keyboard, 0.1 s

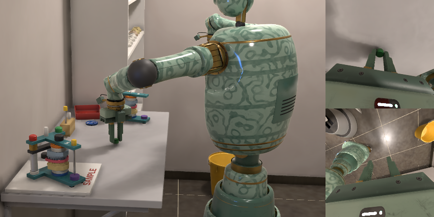R 259 445 2355, 0 100 -2, 16 2 99, 40. L -158 610 1700, 1 100 0, 82 -1 58, 22. Base. Camera 1486, 1 28 96, 100 -3 0

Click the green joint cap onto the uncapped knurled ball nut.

L> r9 w16 x22
